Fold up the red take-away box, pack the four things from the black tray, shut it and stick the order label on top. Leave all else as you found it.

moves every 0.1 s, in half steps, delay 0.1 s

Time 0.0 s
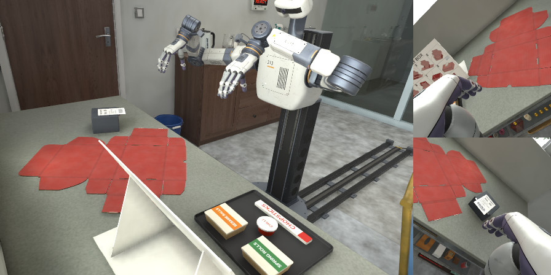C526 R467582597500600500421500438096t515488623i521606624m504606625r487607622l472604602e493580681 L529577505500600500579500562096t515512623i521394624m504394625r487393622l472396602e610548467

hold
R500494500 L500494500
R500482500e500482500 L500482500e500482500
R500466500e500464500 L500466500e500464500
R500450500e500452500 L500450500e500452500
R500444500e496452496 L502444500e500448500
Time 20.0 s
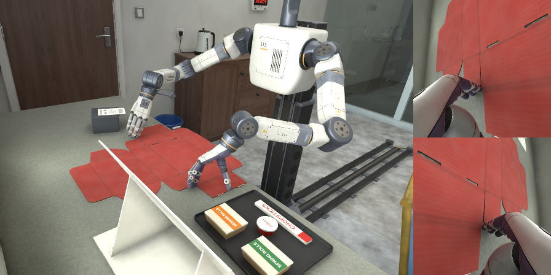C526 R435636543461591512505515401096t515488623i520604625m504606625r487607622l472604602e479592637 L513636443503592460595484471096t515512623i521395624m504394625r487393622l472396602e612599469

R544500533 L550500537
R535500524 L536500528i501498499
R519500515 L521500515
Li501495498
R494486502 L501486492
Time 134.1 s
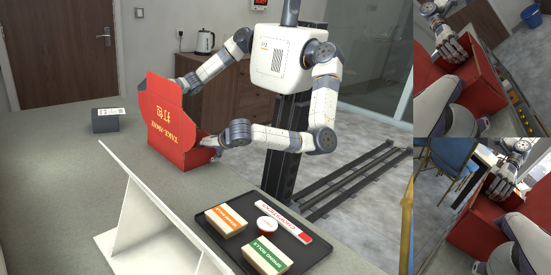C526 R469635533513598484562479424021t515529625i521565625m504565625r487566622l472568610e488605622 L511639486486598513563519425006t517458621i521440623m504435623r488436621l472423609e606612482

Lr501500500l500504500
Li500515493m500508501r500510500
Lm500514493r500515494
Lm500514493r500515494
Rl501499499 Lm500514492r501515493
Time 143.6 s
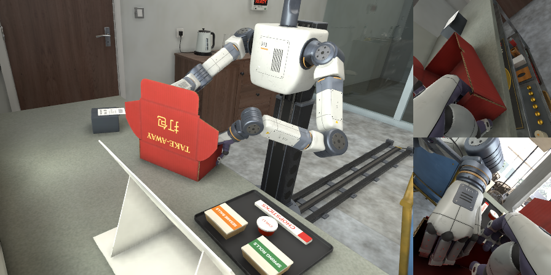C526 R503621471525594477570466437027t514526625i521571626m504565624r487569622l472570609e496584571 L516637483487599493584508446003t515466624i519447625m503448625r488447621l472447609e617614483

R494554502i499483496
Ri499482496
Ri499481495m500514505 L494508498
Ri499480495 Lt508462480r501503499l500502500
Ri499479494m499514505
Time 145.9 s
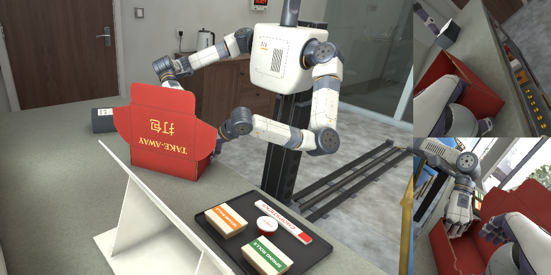C526 R481604508513594468537466414064t515507625i521586625m504586625r487586622l473588609e474585619 L508637484487599494576506436003t519465624i522444626m505449624r488449620l472451609e609612482

R429504600492538497500 L467500508498518498500
R428504596492536497500 L468498506498518498500
R422504593492536497500 L470498506498518498500t498483494m500504498
R414506583490532497500e520482589 L470498506498516498500
R409508576490532499500e519478577 L472498506498516500500
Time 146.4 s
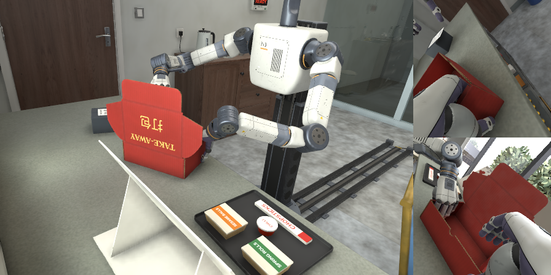C526 R462604531504591459508459409064t515507625i521586625m504586625r487587622l473588609e477584648 L501637486488599495566504425003t520465624i522444626m504449624r488449620l472451609e598609481

R407508570492530501500 L480498505t497483494i498513495
R408508566492528501500 L492498501
R406508564490528501500
R412508558492526499500
R441506540494518500500 Lt497483494
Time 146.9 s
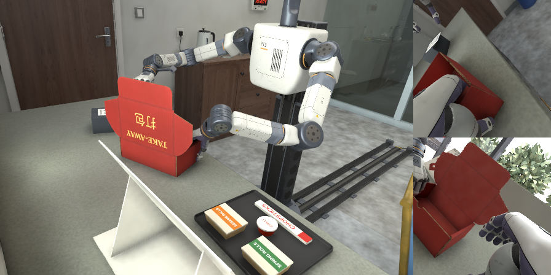C526 R439606548493587452486452414064t515507625i521586625m504586625r487587622l473588609e482580663 L497636486488599495562504421003t519465624i521444626m504449624r488449620l472451609e593607482

hold
R498500502500502502500
hold
Lt496483494
R500502500
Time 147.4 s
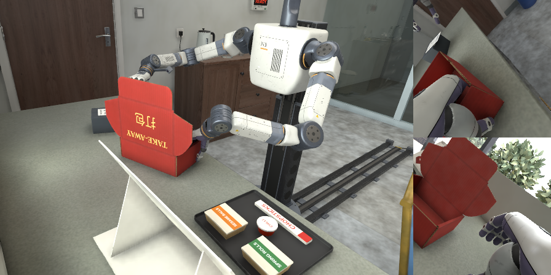C526 R434606551490587451482450415064t515507625i521586625m504586625r487587622l473588609e483580665 L498636486488599495562504421003t519465624i520444626m504449624r488449620l472451609e593607482

hold
R504502494502500500500
R530506464510502499500
R559510432520506497500
R578514411526508498500 Lt495483494i500513495
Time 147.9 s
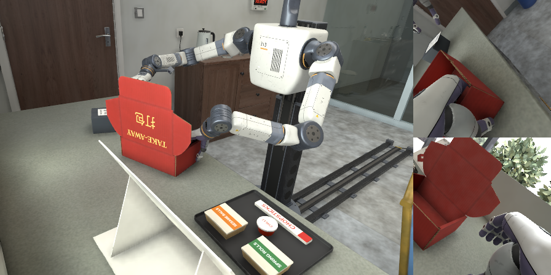C526 R437607548490589455481454413064t515507625i521586625m504586625r487587622l473588609e482579664 L497636486488599495562504421003t518465624i520444626m504449624r488449620l472451609e593607482

R580514405528508500500
R578514407528510500500
R576516409526510500500 L500500502500502500500
R573534423522508499500 Li499511495
R566558438516504501500 L500500500i499509497
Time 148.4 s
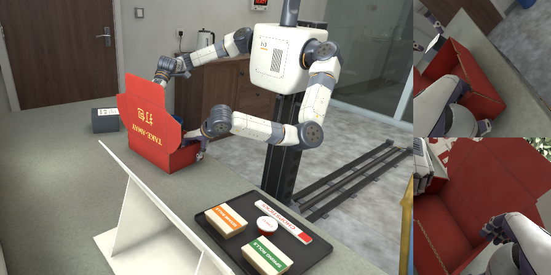C526 R456611526488597477474474407064t515507625i521586625m504586625r487587622l473589609e476584644 L497636486488599495561504421004t516466625i522446626m504448625r488448621l472450609e593607482

R548576465508502501500
R533580488502502500500
R525560514500504500500t501500500
R528534528500508500500 Lt499481493i499507497l501502499
R536512534500516500500
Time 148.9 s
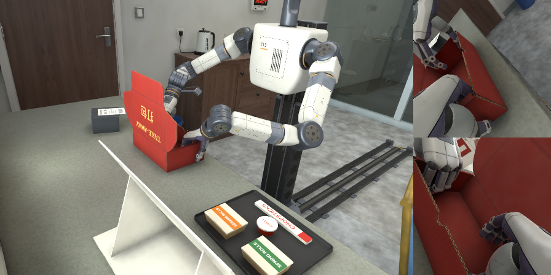C526 R466627522488598482471480406063t514508625i521586625m504586625r487587622l473589609e480594634 L497636486488599495561504421004t515467625i522448625m504448625r488447621l472448610e593607482

R542504535500526500500 Li499504498l502504498
R546502533500532500500t501498499 Lt501478492i499502499
R546500529500532500500t501497499 Lm500505498
R541500523500526500500e518524499 Lt503477492i500499500m500504498l500507498
R535500516500522500500t501496500e514518495 Li500506497m500503499l500507498
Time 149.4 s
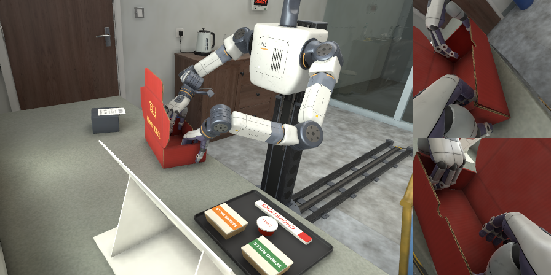C526 R476627530484598486451480415062t515509624i521586625m504586625r487587622l473589609e485600639 L498636487488599495560503420006t512471625i521451624m504449625r488446622l473444611e593607482

R531500512500518500500t501496500 Lt505475492m500502499l499507498
R527500510500516500500 Lt506474492m500501499r500503499l498508498
R518500507t501496500 Lt507473492i499501500l497508498
R510502503500504500500 Lt508473491l496508498
Lt509472491
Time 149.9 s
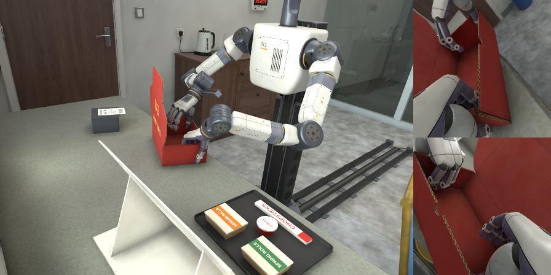C526 R481627532483598487441479422063t515508624i521586625m504586625r487587622l473589609e488604637 L498636487487599495559503419006t511473625i520455622m504449624r488445622l474442611e593606482

Lm501500500l495508498
Rt502496500 Lt510472491
R492500493500496502500 Lr500504498l494508498
R475500484500492502500 Lt510472491i501500500m500504498r500503498
R462498473500488500500 Lt510472491l493508498
R458498469500486500500t502498500 Lt510472491m500503499
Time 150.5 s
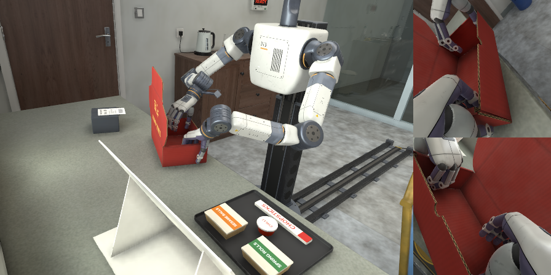C526 R480627531482598487442479421065t515506624i521586625m504586625r487587622l473589609e488603637 L498636486487599495559503419007t513473625i520455622m505449624r488446622l473443611e593606481

R458498465500486500500t502499500 Lr500502499l493506498
R460498463500488500500t502500500 Li499502499
R460496461500488500500 Li499504498
R461496459500486502500t501501500 Li499506497m500504498
R470478466500488502500 Lt506477492
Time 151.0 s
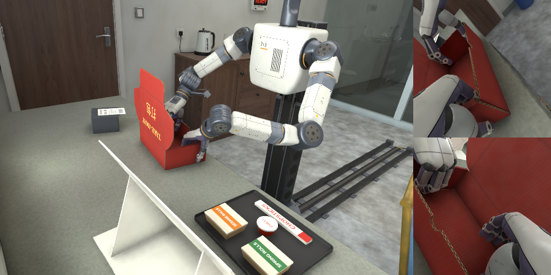C526 R470627523485598486451480415066t516505624i521586625m504586625r487587622l473589609e484600632 L498636486488599495560503420005t516470625i520451624m505449624r488446621l471446610e593607482

R483444481t500501500 Li499509496l497503499
R492414493t499501500e473462484 Lt504479493l499503500
R498402500
R498420500t499501500 Ll504502500
R500456498
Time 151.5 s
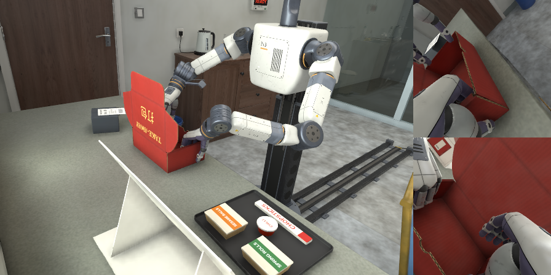C526 R466613518485598485455480413065t516506624i521586625m504586625r487587622l473589609e479593627 L497636486488599495561504421004t517468625i520449624m504449625r488448620l469449610e593607482

hold
Lt503480493i500511495l500501500
hold
R498502504498500500500 Lt502484495i500508496m500503498l498500500
R487500519494496500500 Lt501495499i500503499m500501500l500500499
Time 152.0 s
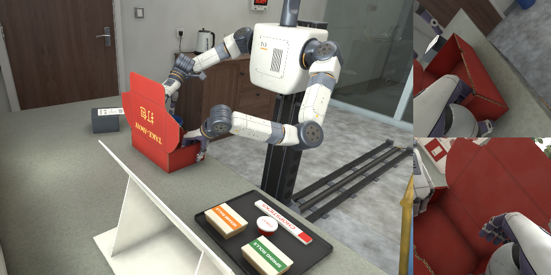C526 R466608518485598485455480413065t515507624i521586625m504586625r487587622l473589609e477591626 L497636486488599495561504421004t517468625i519449624m504449624r488448620l471450610e593607482

R476498536492492499500 L500498500t500501500i500499500m500499500r500499500l501498500
R467496550490488499500 Lt500503500i500497500m500497500r500496500l501496500
R467498552488488499500 Lt500504499i500495500m500495500r500494500l501494500
R467496550488488501500 L500498500t499514499i500481501m500480501r500485501l501477500
R467498548488488501500 L500490498i501480501m500482501
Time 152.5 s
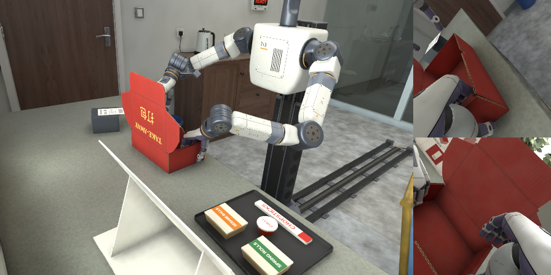C526 R460607526486596478461474412064t515507624i521586625m504586625r487587622l473589609e478589638 L497636486488599495561504421011t517472625i519446624m504446624r488444620l472446609e593607482

R465496548488488501500 L502452496t498506500i501485501m500485501r500489501
R463498548488488499500 L507414492500498500500m500494500r500492500l500493499
R459496543488488499500 L513396485500492498500t499497500i501499500r500494500
R455500539488488501500 L520408477502486496500l500499500
R454500533488488501500 L526442470504476494500
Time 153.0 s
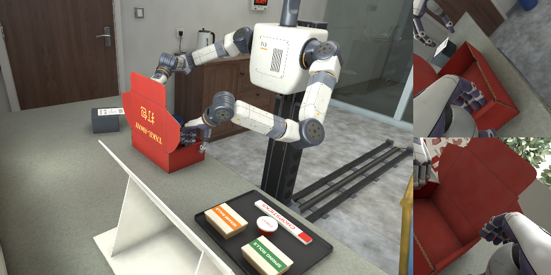C526 R452606537489594467470465411064t515507624i521586625m504586625r487587622l473589609e480584655 L499622485488599495563504422039t515481624i520427625m504427625r488428621l472424609e592603478

R450500531488488501500 L528474464505466492500
R448500527488488501500 L533494462505460492500
R446500525488488503500 L533496460507460492500
R446502523488488503500 L535498460507460492500
R449502521488488503500 L535498456505460492500
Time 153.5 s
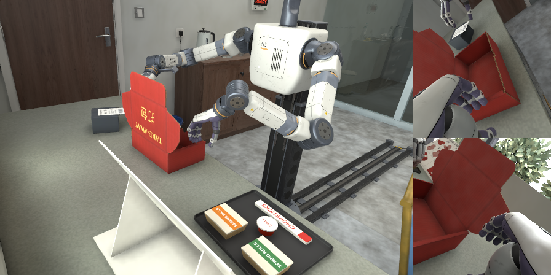C526 R440606544491589456480455413064t515507624i521586625m504586625r487587622l473589609e481580661 L506614477494600496581503442038t515480624i521427625m504427625r488426621l473424609e599601474

R465500514e500508494 L539500450505460492500e538508494
Re498500498 L546500443504460494500
L555504431502460496500
L563506420500460498500
L570510412500462498500
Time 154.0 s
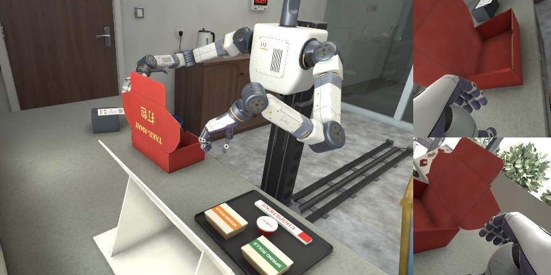C526 R433606547492587451485450414064t515507624i521586625m504586625r487587622l473589609e481581660 L516614464500600500596500472038t515480624i521427625m504427625r488426621l473424610e609603472

L572510406500462500500
L572510406500462500500
L570510406500462500500
L570510406500462500500
L570512406498462500500
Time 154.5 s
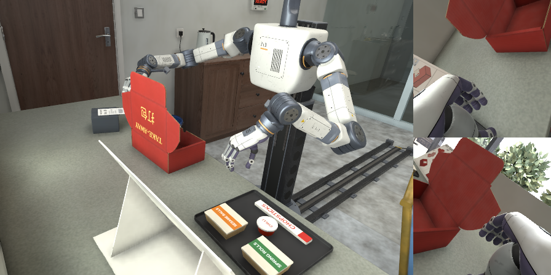C526 R433606547492587451485450414064t515507624i521586625m504586625r487587622l473589609e481581660 L534617442500600500600500505038t515480624i521427625m504427625r488426621l473424610e626601471

L572512406498460500500e544494503
L574512407500460498500
L572510406500462500500
L572512406500462500500
L570516408498462500500
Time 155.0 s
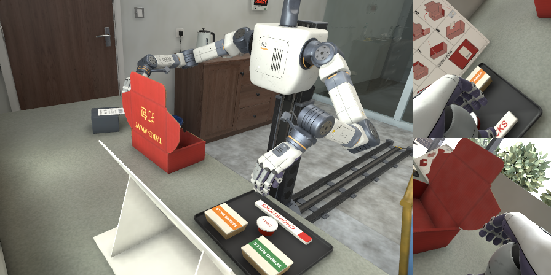C526 R433606547492587451485450414064t515507624i521586625m504586625r487587622l473589609e481581660 L551619419500600501593499537038t515480624i521427625m504427625r488426621l473424610e636599471

L564526416498466498500
L546550441498476498500
L524570467500486500500
L509558491
hold
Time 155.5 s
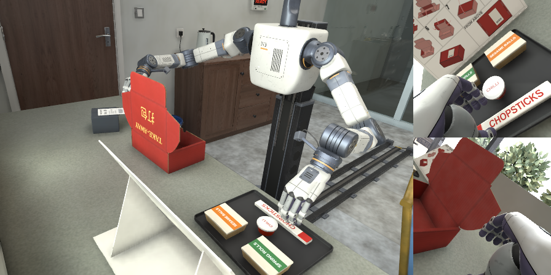C526 R433606547492587451485450414064t515507624i521586625m504586625r487587622l473589609e481581660 L564629402501600501582499558038t515480624i521427625m504427625r488426621l473424610e640599472

hold
R500500500
L498500500
L496506498
L494516494
